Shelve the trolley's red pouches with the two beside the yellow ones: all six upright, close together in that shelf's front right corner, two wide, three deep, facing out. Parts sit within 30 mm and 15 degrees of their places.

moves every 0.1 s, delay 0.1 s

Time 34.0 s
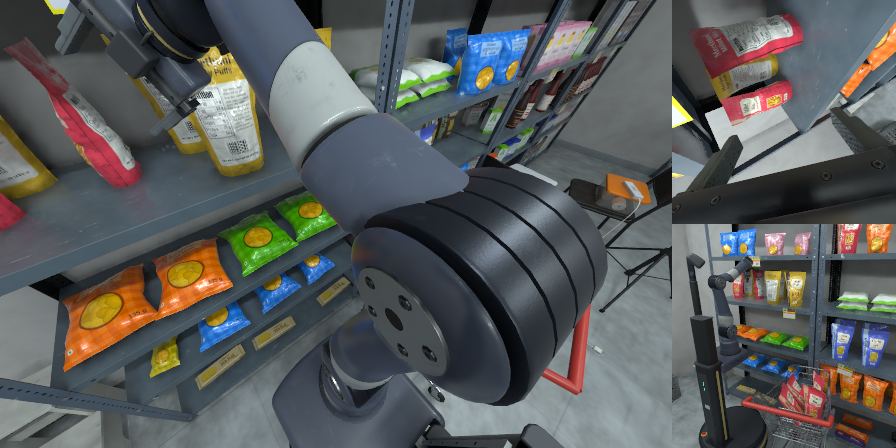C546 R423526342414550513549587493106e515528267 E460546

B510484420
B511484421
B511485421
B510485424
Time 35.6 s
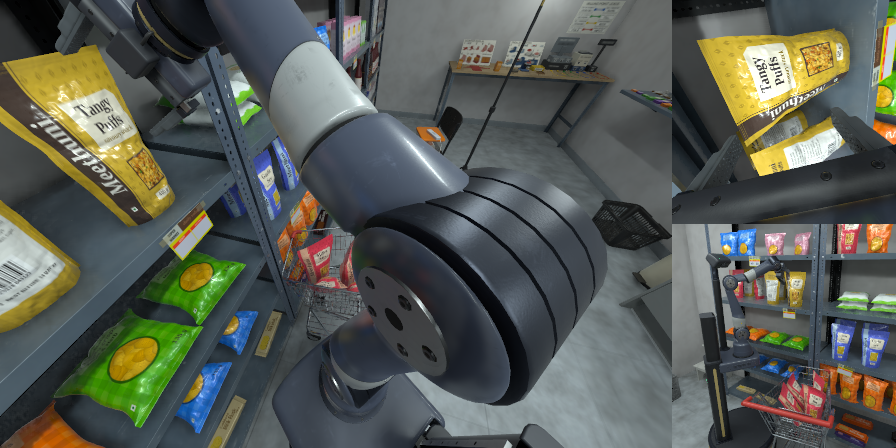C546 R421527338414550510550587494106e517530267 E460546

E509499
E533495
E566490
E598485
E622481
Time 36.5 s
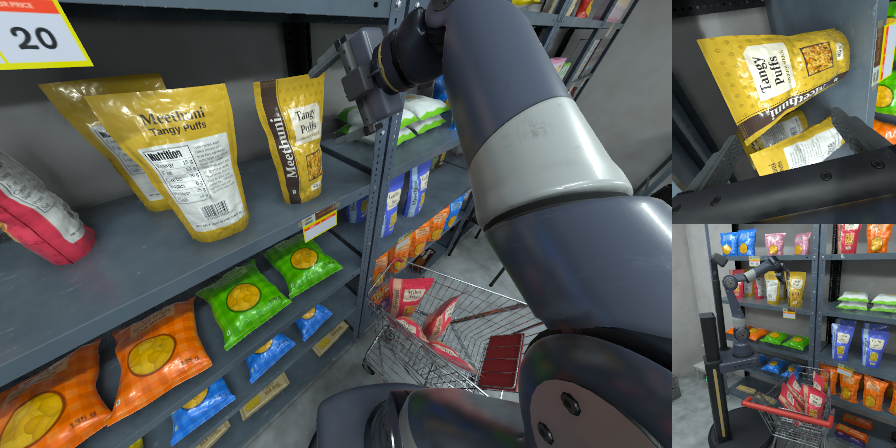C541 R496528361434550556538587468106e536530249 E502539

hold
hold
hold
hold
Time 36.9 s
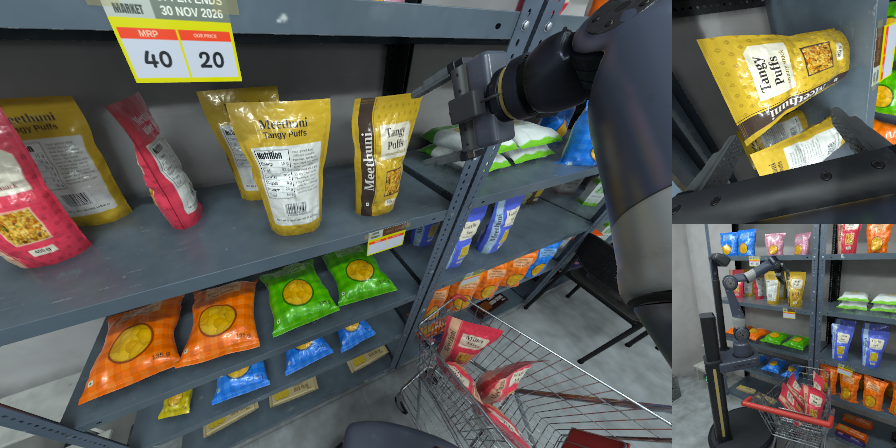C538 R537528357455550574526587457106e540530238 E513538

hold
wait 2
R499500514
R498500529
R498500537499500500500
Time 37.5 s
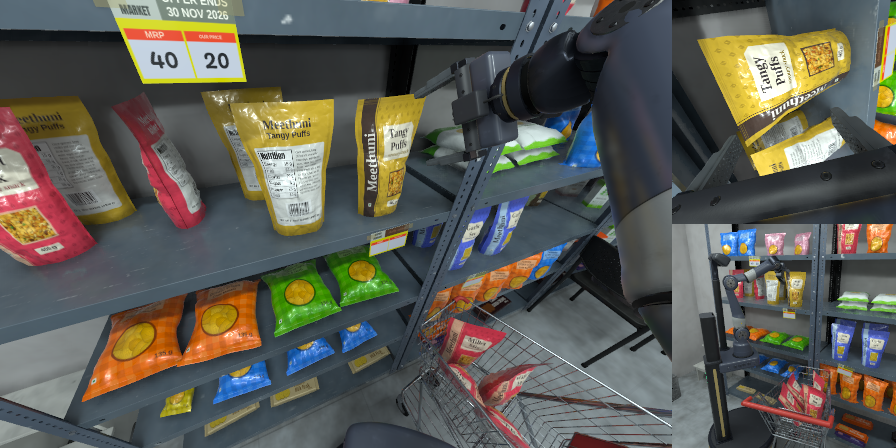C538 R538528360456550575525587457106e542529243 E513538

R496499536
R494499535
R493500533500500499500
R494502529498500499500
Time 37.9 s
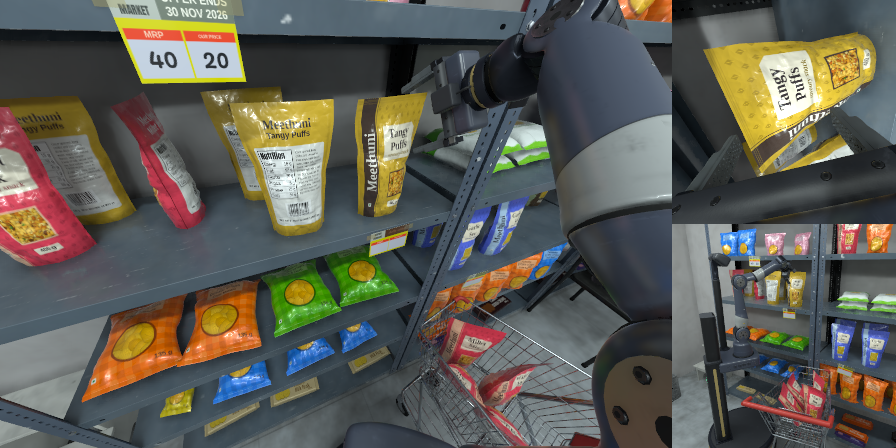C538 R536528374456551574526586456106e545529254 E513538

R494504523497500498500
R495507515495501497500
R496509509494501496500
R497511507493500496500
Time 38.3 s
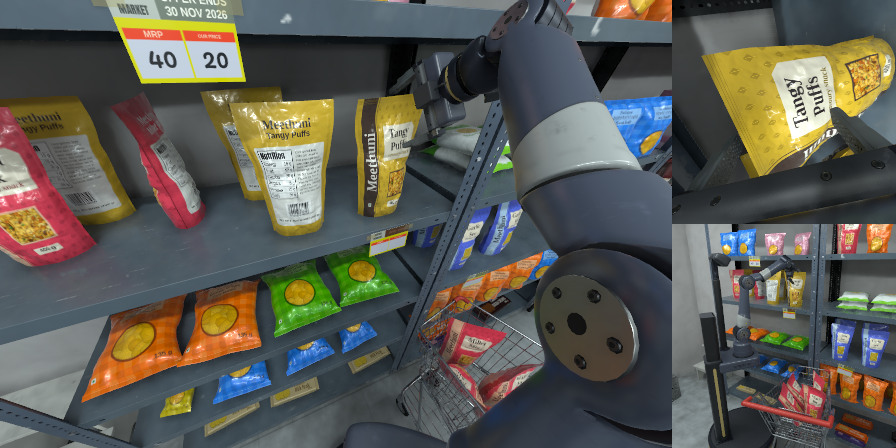C538 R533530385459558571529582450106e546531268 E513538

R496511506493500496500
R496511506493500496500
R497510505493500496500
R500510502495500497500
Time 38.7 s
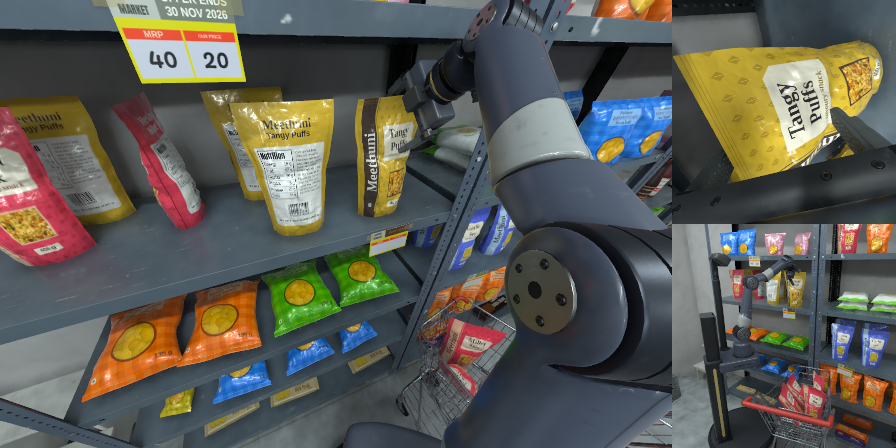C538 R531535388462566565533575443106e546533274 E513538

R502510497497500499500
R504509492
R505508491500500500460
R506502489501500500460
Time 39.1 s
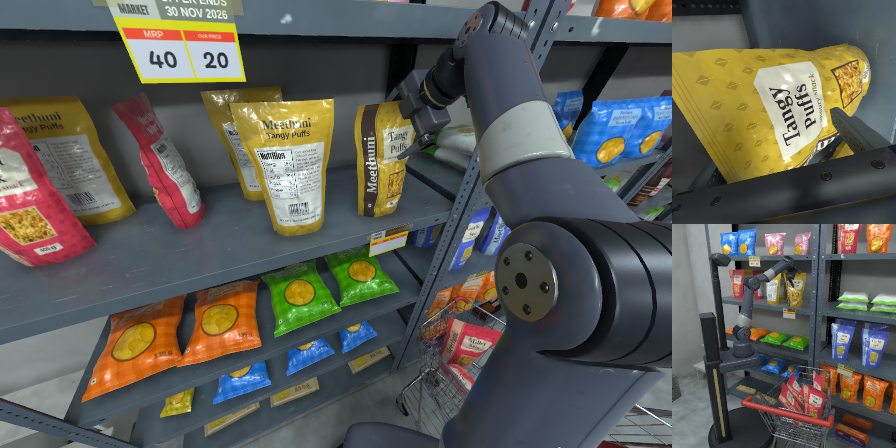C538 R532539388464571561535571439106e546533275 E513538

R507497488500500500460
R505494492500500500460
R501493498500500500460
R499492502501500500460
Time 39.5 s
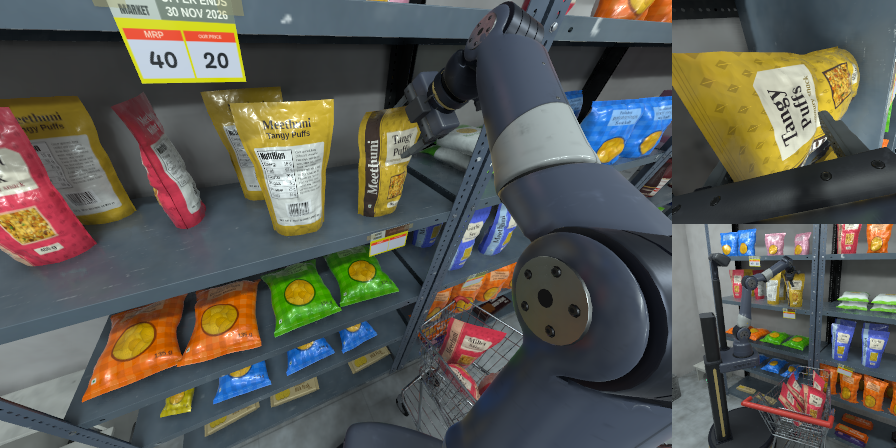C538 R534539384464570561535571439071e546532271 E513538

R498492504501500501460
R497493505501500501460
R497493505501500501460
R497493505501500501490
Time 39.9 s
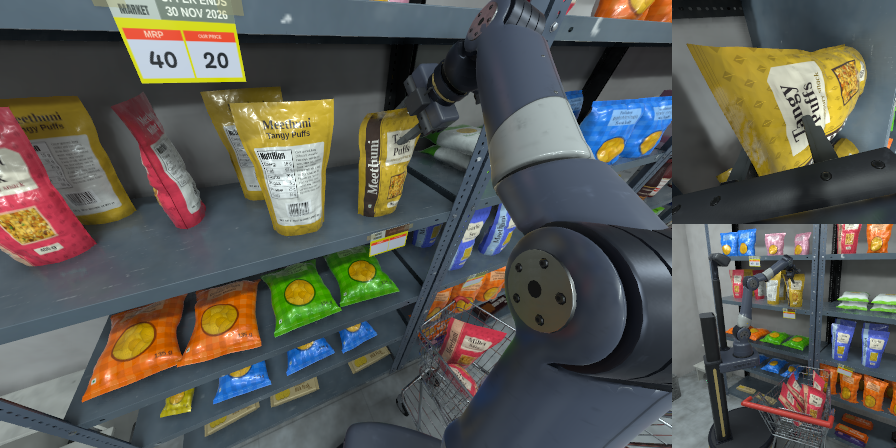C538 R533536386464569562535572440040e546532274 E513538

R498493504502500501490
R499495502501500500490
R500496499501500500490
R500498499501500500490
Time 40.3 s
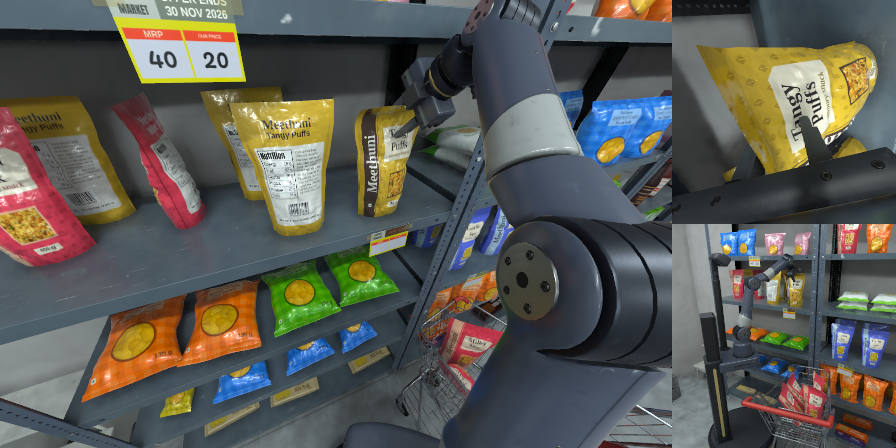C538 R532534388463568563534573441036e546533276 E513538

R501498498500500500490
R501499498500500500490
R501499499500500500491
R501498499500500501491
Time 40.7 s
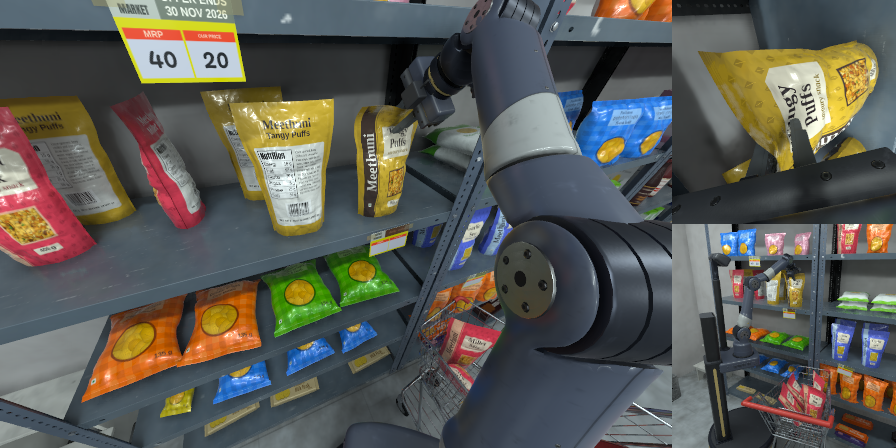C538 R532534388464568563534573441018e546533276 E513538

R501498499501500501495
R501498498501500500500
hold
hold
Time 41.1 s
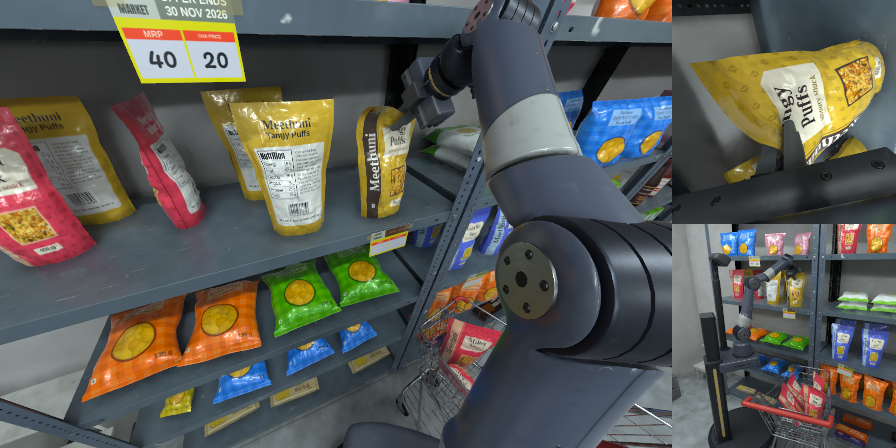C538 R532534388463568563534573441004e546533276 E513538

hold
hold
hold
hold
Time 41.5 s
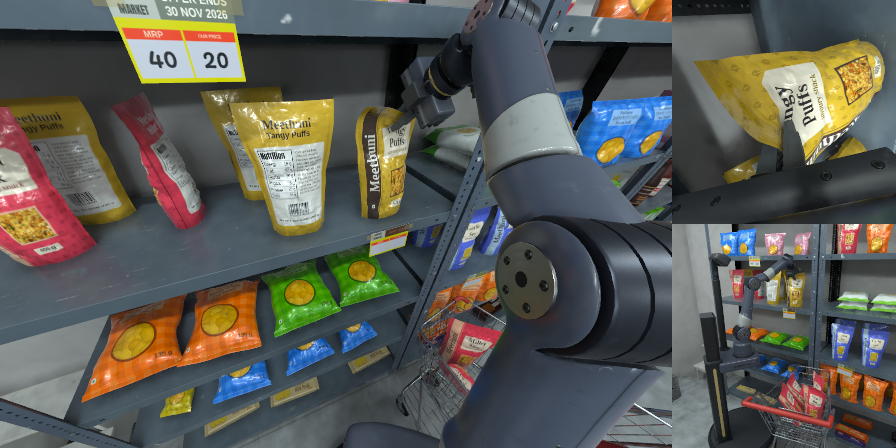C538 R532534388463568563534573441003e546533276 E513538

hold
hold
hold
hold
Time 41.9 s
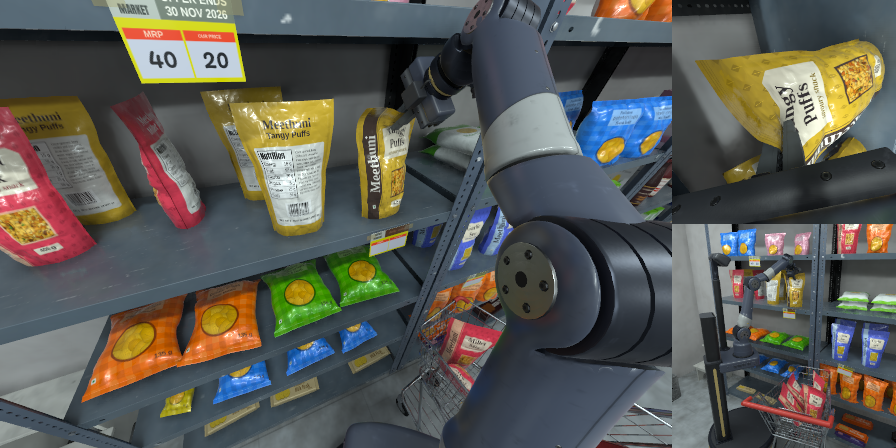C538 R532534388463568563534573441003e546533276 E513538

hold
hold
R502498498
hold
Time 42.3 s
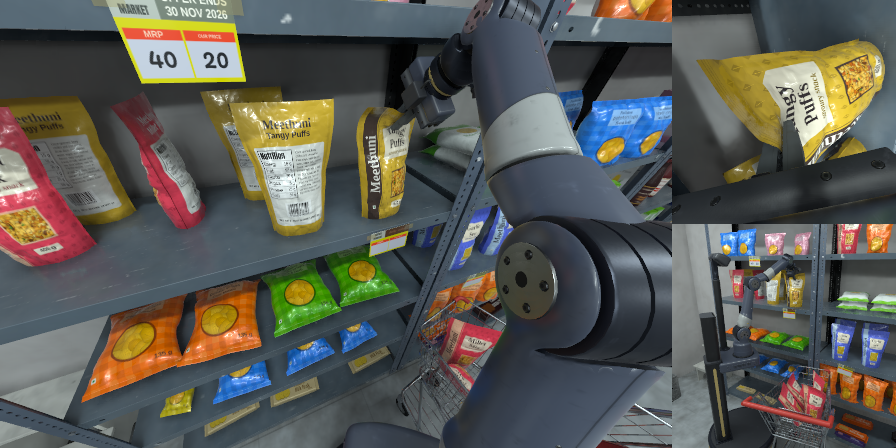C538 R532534388463568563534573441003e546533276 E513538

hold
hold
hold
R501498498500500500497
hold
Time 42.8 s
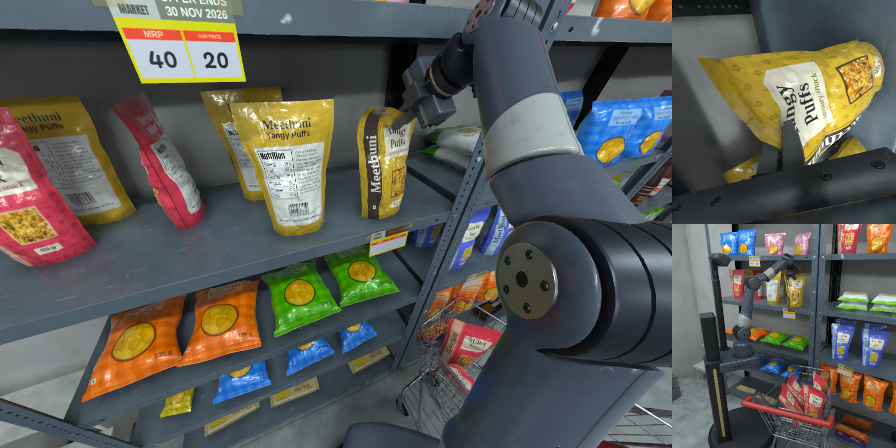C538 R532534388463568563534573441003e546533276 E513538

hold
hold
hold
hold
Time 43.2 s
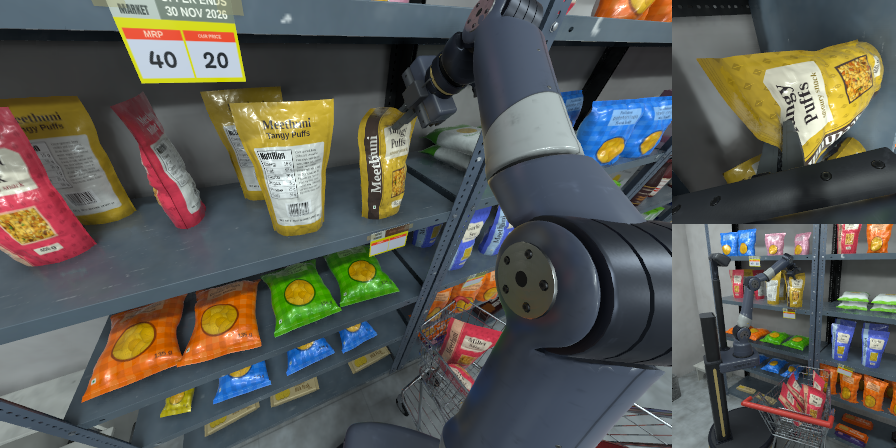C538 R532533388464568563534573441002e546533276 E513538

hold
hold
hold
hold
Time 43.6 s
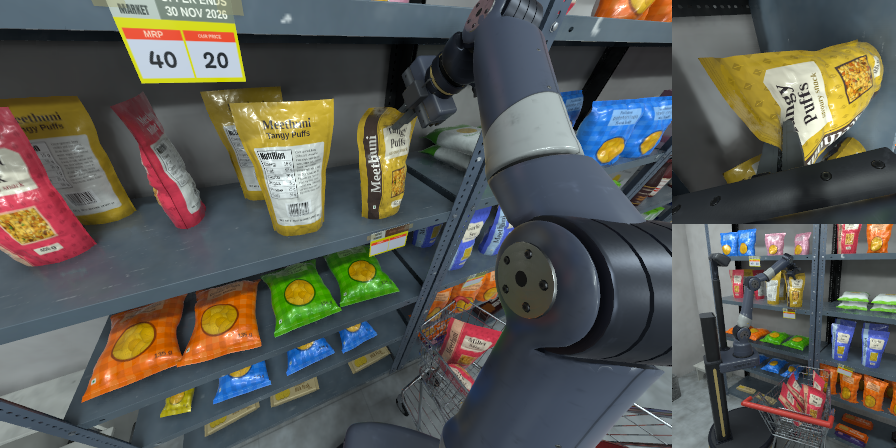C538 R532533388464568563534573441002e546533276 E513538

hold
hold
hold
hold
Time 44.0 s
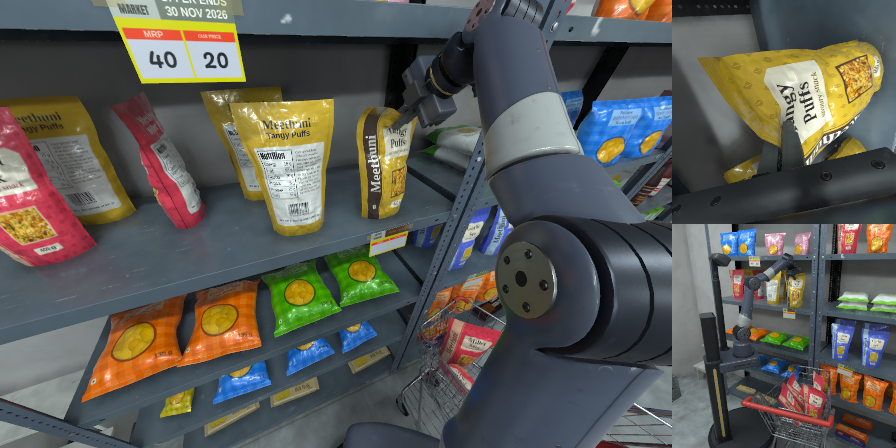C538 R532533388463568563534573441002e546533276 E513538

R500498499501500501500
R500498499502500501500
R501497499503500502500
R501496499504500502500
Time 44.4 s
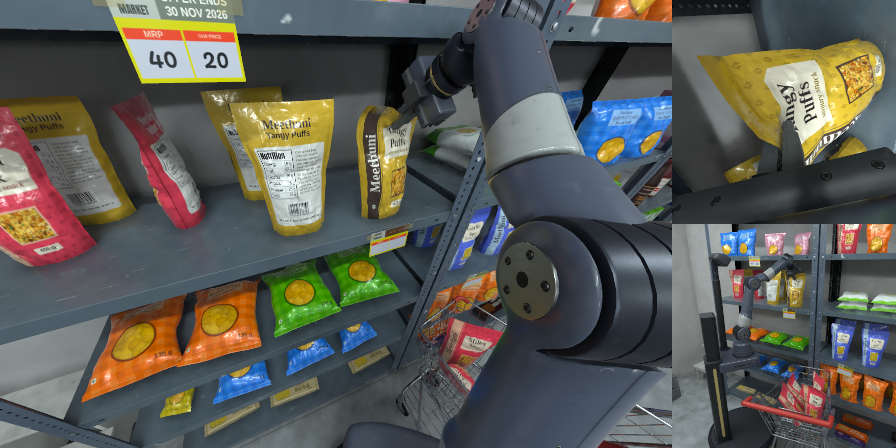C538 R532533388463568564534574442002e546533276 E513538

R500495500505500503500
R499495500506500503500
R500495500508500504500
R499493499509499505500
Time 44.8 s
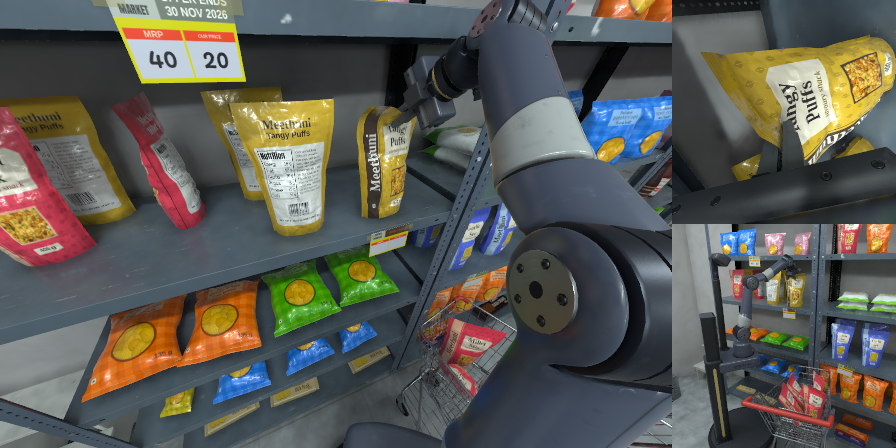C538 R532532388460561569530579447002e546532270 E513538

R499493499508499505500
R500493500508500505500
R500494500508500504500
R500494499507500504500
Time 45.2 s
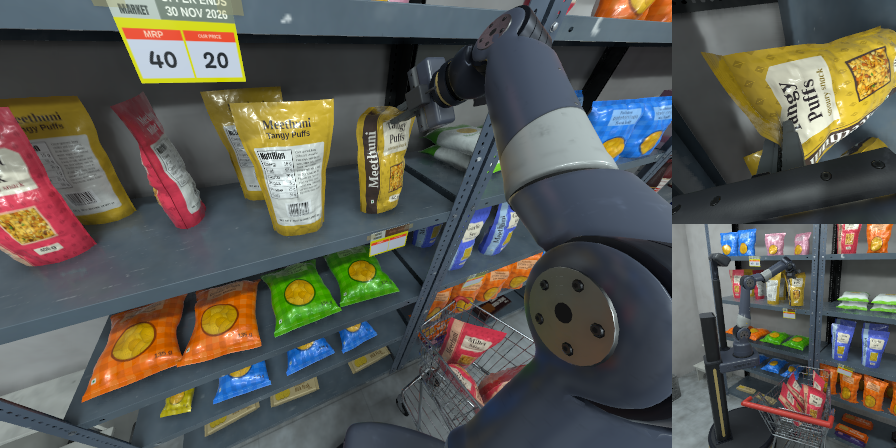C538 R531530389456551574525586456002e546531267 E513538

R500495499506500503500
R501496499505500503500
R501496499
R501496499502500501500
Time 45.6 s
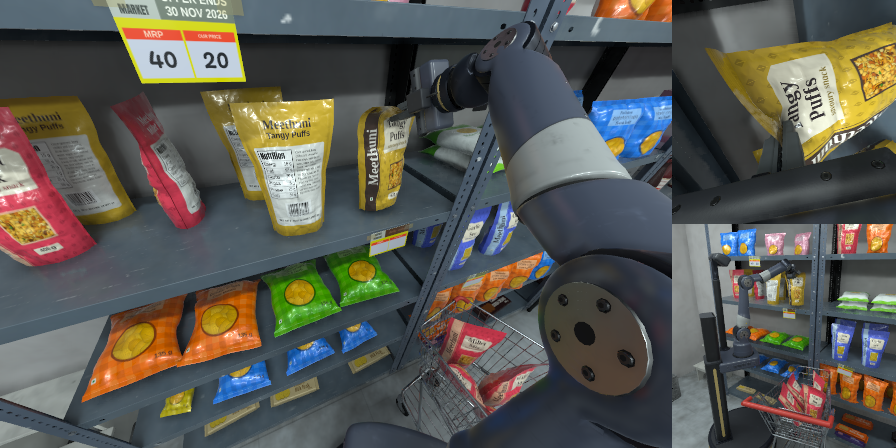C538 R531529389454542578521591464002e546530263 E513538

R500498499502500501500
hold
hold
hold
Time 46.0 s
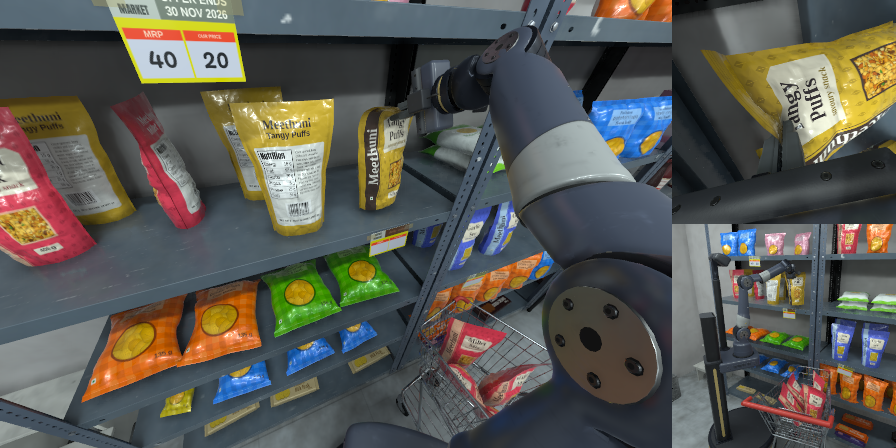C538 R531528389454541579520591465002e546530263 E513538

R501498499
hold
hold
hold
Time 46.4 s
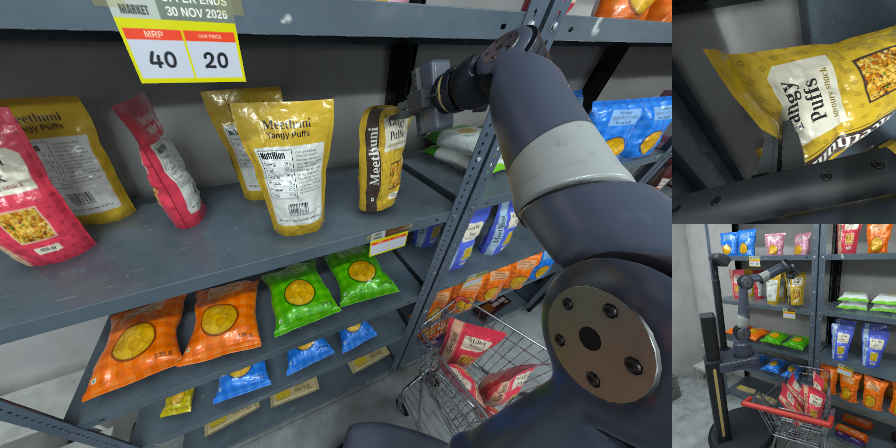C538 R531528389454541579520591465002e546530263 E513538

hold
hold
hold
hold
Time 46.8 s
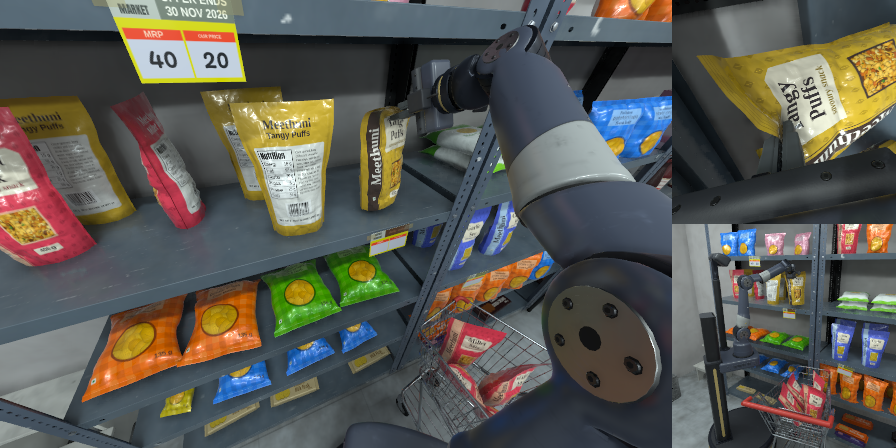C538 R531528389454541579520591465002e546530263 E513538

hold
hold
hold
hold
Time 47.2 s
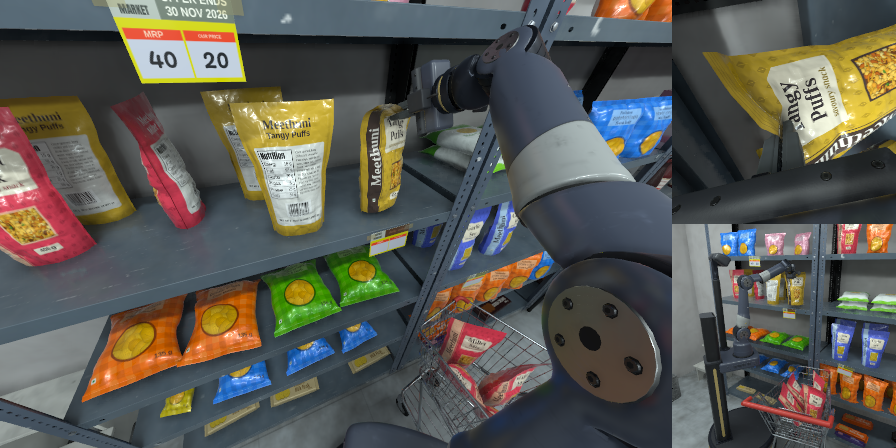C538 R531528389454541579520591465002e546530263 E513538

hold
hold
hold
hold
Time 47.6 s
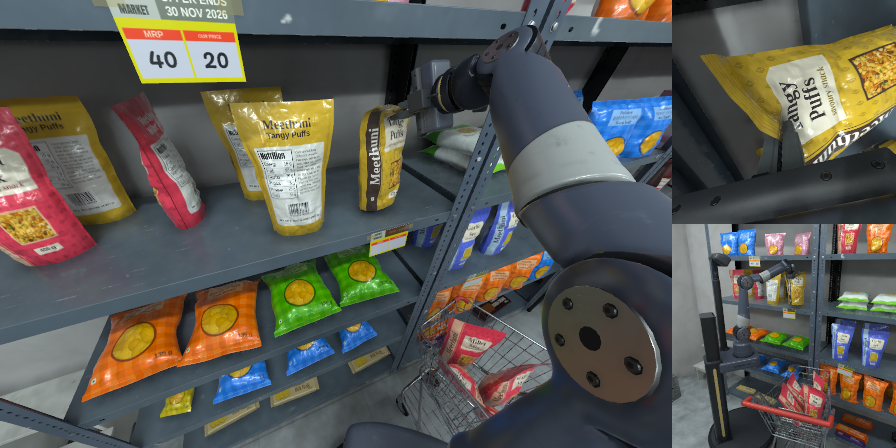C538 R531528389454541579520591465002e546530263 E513538

hold
hold
hold
hold
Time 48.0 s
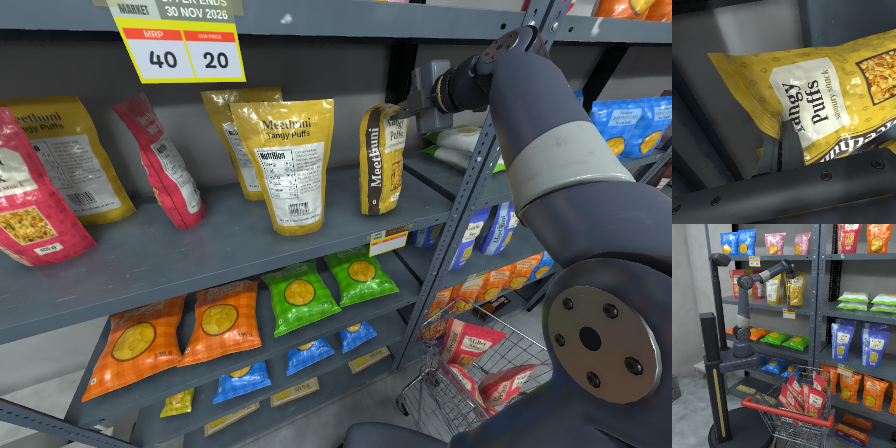C538 R531528389454541579520591465002e546530263 E513538

R501498497
R502497494
R504495490
R506494485
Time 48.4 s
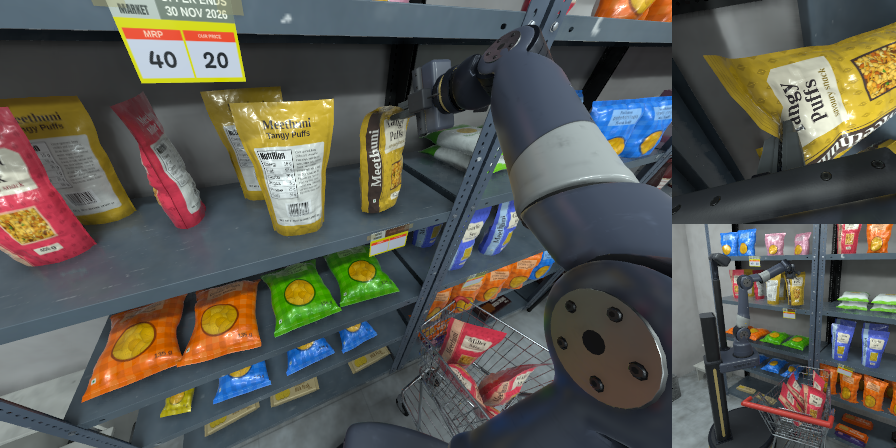C538 R531528388454540579520591465002e546530262 E513538

R509491479
R513489475501501500500
R518488469
R522491465
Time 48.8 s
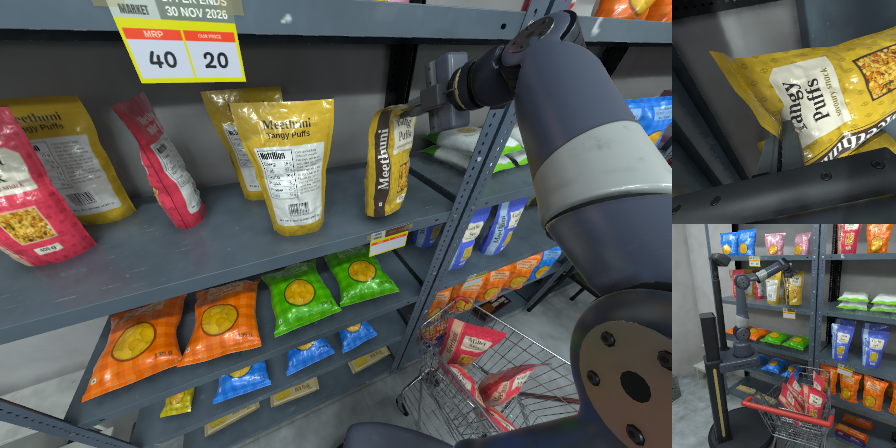C538 R536524379454540579520592465002e545529253 E513538

R529496460498501499500
R537503459496501498500
R543513461494501497500
R547524465492501495500
